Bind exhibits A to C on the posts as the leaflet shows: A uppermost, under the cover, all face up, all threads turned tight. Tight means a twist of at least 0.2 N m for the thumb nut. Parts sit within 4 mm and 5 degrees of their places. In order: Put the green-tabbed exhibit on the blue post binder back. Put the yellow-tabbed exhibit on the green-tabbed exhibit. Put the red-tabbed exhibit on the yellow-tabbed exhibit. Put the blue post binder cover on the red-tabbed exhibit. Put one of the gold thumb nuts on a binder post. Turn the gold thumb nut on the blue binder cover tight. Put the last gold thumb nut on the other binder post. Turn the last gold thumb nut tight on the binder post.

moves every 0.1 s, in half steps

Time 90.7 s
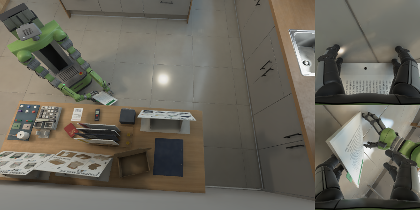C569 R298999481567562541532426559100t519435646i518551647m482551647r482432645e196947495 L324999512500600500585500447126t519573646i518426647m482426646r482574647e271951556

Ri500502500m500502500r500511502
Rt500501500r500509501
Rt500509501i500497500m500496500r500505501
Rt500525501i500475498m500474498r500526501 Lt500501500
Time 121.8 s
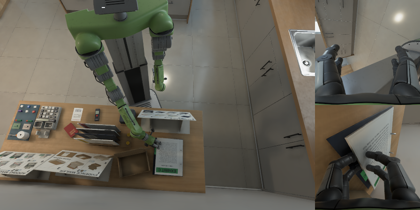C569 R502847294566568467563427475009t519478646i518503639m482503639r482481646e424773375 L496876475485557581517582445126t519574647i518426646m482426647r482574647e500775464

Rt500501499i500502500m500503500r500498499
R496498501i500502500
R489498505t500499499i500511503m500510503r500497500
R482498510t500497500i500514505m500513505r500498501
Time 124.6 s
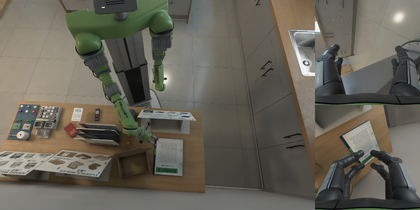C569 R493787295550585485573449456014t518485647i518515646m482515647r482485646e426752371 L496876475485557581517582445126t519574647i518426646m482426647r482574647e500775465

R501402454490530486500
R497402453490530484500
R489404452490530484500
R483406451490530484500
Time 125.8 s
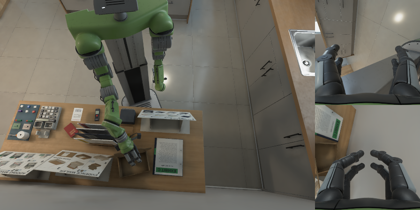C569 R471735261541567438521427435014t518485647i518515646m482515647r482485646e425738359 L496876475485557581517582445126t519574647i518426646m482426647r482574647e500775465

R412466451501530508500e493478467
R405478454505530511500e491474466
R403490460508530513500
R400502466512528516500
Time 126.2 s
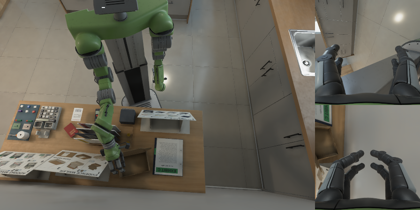C569 R451730251522571434511430429014t518485647i518515646m482515647r482485646e423733351 L496876475485557581517582445126t519574647i518426646m482426647r482574647e500775465

R399512474516526518500
R400524480519526521500
R407536489521524521500
R415546500525522520500
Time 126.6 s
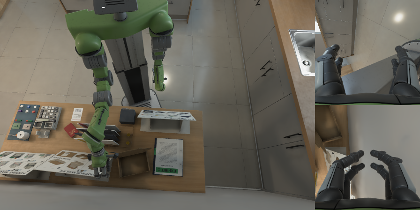C569 R430735246501581442506442419014t518485647i518515646m482515647r482485646e420728346 L496876475485557581517582445126t519574647i518426646m482426647r482574647e500775465

R426556510528520518500
R437564517530518518500
R446572525532516519500
R455578532532514517500
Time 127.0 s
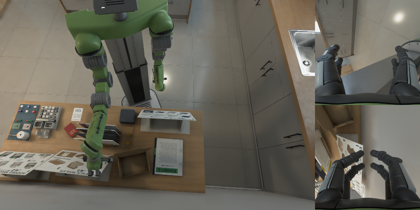C569 R414751251481592465501464407014t518485647i518515646m482515647r482485646e418726342 L496876475485557581517582445126t519574647i518426646m482426647r482574647e500775465

R466586540534512515500
R473588547534510515500
R481590552532508515500
R488590557532508515500
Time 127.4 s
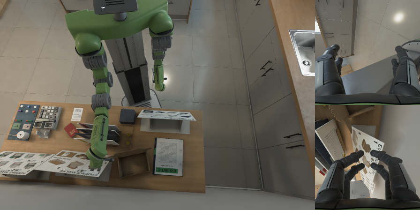C569 R409770261470595489497487401014t518485647i518515646m482515647r482485646e418728342 L496876475485557581517582445126t519574647i518426646m482426647r482574647e500775465

R492580555528506514500
R496560544523504511500e506518501
R496536530513504506500e504512499
R498516514e500504498
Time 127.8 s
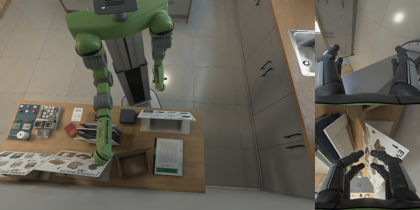C569 R408782269463593503494501400014t518485647i518515646m482515647r482485646e420732343 L496876475485557581517582445126t519574647i518426646m482426647r482574647e500775465

R499502504502500500500e500500498
Re500500498
hold
B497502500
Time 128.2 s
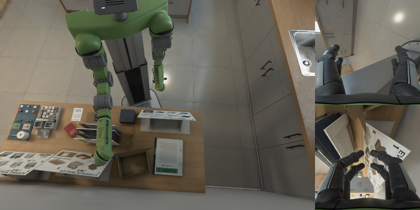C569 R408782269463593504494502400014t518485647i518515646m482515647r482485646e420732342 L496876475485557581517582445126t519574647i518426646m482426647r482574647e500775465

B486508500
B472515499
B460521499
B454524499
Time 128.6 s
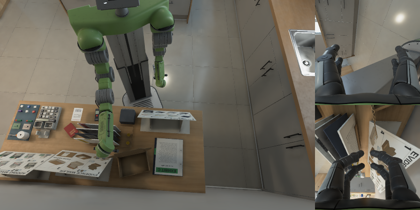C569 R409782282464593504494502400014t518485647i518515646m482515647r482485646e421732355 L498876488485557581517582446126t519574647i518426646m482426647r482574647e502775476

B455524500
B463520499
R499506490 B476513499
hold
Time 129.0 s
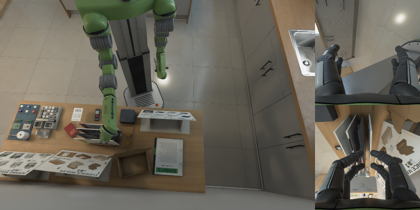C569 R412780301463593503494500400014t518485647i518515646m482515647r482485646e424732371 L500877506485558580517581444126t519574647i518426646m482426647r482574647e505775494

hold
hold
hold
hold
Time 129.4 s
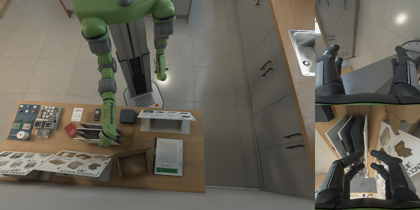C569 R411783296463593504493502400014t518485647i518515646m482515647r482485646e423732371 L500876502485557581517582446126t519574647i518426646m482426647r482574647e505775493

hold
hold
hold
hold
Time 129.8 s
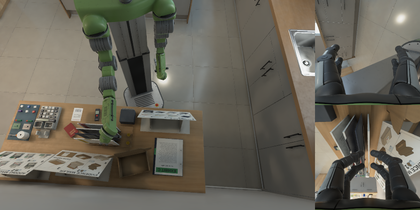C569 R411781299463593504494501400014t518485647i518515646m482515647r482485646e423732372 L500876504485557581517582445126t519574647i518426646m482426647r482574647e505775494

hold
R494516497t500501500m500499500
R490530503498500498500r500501500
R481548505
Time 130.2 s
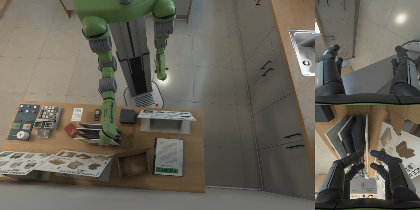C569 R410786298464593504493501400013t518486647i518515646m482514647r482485646e423734372 L500876503485557581517582445126t519574647i518426646m482426647r482574647e505775493

R477560503497500495500
R480560501
R484552502
R486542500
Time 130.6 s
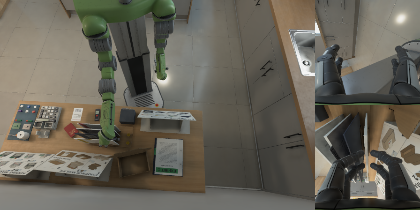C569 R406798298466594503493501400013t518486647i518515646m482514647r482486646e421740373 L500876504485557581517582445126t519574647i518426646m482426647r482574647e505775494

R488534502
R492524503
R494516503
R495508503
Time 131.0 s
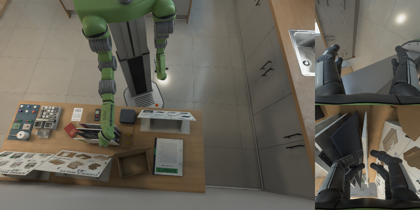C569 R404803298466594503493500400013t518486647i518515646m482514647r482486646e420743373 L500876504485557581517582445126t519574647i518426646m482426647r482574647e505775494

hold
Rt500499500
Rt500505500i500495500m500494500r500504500
hold
Ri500495500r500504500
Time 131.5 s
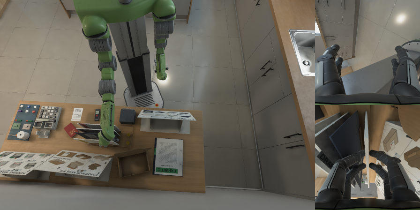C569 R404804298466594503493501400005t518490647i518511647m482510647r482489646e420743373 L500876504485557581517582445126t519574647i518426646m482426647r482574647e505775493

R500498502t500502500i500495500m500494499r500504500
Rt500500499i500495500m500499499r500504500
Rt500501500i500499500m500498499r500501500
Rt500514494i500483491m500481490r500518491
Rt500526486i500467478m500465478r500533479
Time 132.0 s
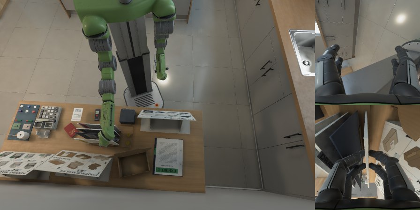C569 R404804298466594503493500400002t518491647i518508647m482509647r482491646e420743373 L500876504485557581517582445126t519574647i518426646m482426647r482574647e505775493

Rt500533478i500457465m500456465r500543466
Ri500458467r500541468
Rt500531479m500457466
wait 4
R502496502
hold
R502494502
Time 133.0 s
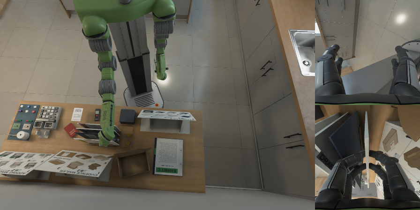C569 R404804298466594503494500400000t518492646i518507646m482507646r482492645e420743373 L500876504485557581517582445126t519574647i518426646m482426647r482574647e505775494

hold
R502496502
R501496504
R501484506
R501470506
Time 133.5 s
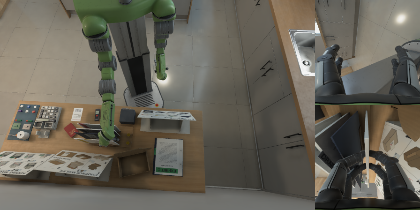C569 R404803298466594503494500400000t519493646i518507646m482507646r482492645e420743374 L500876504485557581517582445126t519574647i518426646m482426647r482574647e505775493

R499456506
R499450504
R500454502
R500466502500500500500
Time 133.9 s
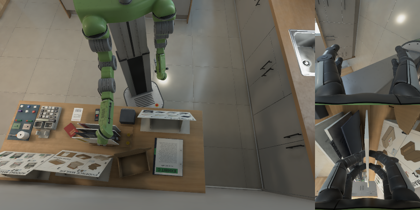C569 R404794298466594502494500400000t519493646i518508646m482507646r482492645e420739374 L500876504485557581517582445126t519574647i518426646m482426647r482574647e505775494

R500480502
hold
hold
hold
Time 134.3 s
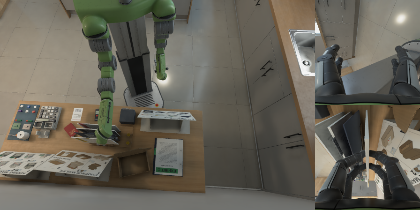C569 R404792298467594502494500400000t519493646i518508646m482507646r482492645e420738374 L500876504485557581517582445126t519574647i518426646m482426647r482574647e505775493

R501496504
R501494504
R510476503
R522458503500502498500
R551444499500502488500
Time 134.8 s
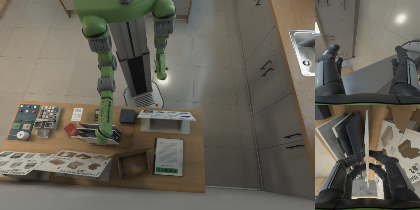C569 R406788298468595502493500400000t519493646i518508646m482507646r482492645e420736374 L500876504485557581517582445126t519574647i518426646m482426647r482574647e505775494

R579442499499500478500
R595444497498500469500e513462492
R599448498498500467500e514474488
R600452496498500467500e514476488
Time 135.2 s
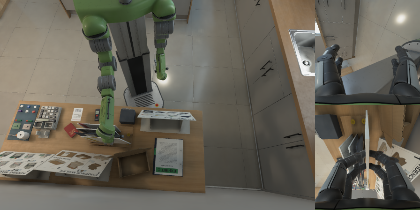C569 R425777297486599501493500400000t519493646i518508646m482507646r482492645e423729372 L500876504485557581517582445126t519574647i518426646m482426647r482574647e505775494

R600452496498500467500e514474488
R600452496498500467500e514476488
R599452498498500467500e514478488
R599452498499500465500e514480488
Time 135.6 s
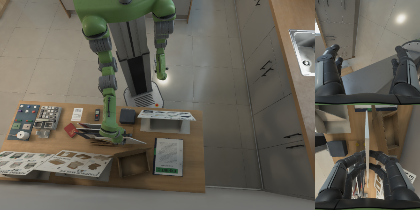C569 R443769296506600499493500400000t519493646i518508646m482507646r482492645e426724370 L500876504485557581517582445126t519574647i518426646m482426647r482574647e505775493

R602452496499500465500e516488486
R602452496499500465500e516492486
R601454498498500467500t500530480i500458467m500458468r500541468
R603462500500498470500
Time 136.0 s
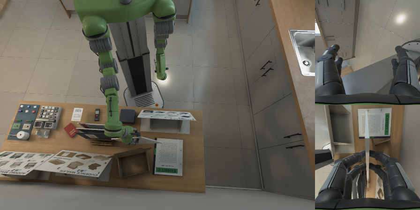C569 R467759294532595498493500400000t519493646i518508646m482507646r482492645e430721367 L500876504485557581517582445126t519574647i518426646m482426647r482574647e505775494

R606472507500496472500
R607482515499490478500
R608490523497486481500
R605490531489480480500
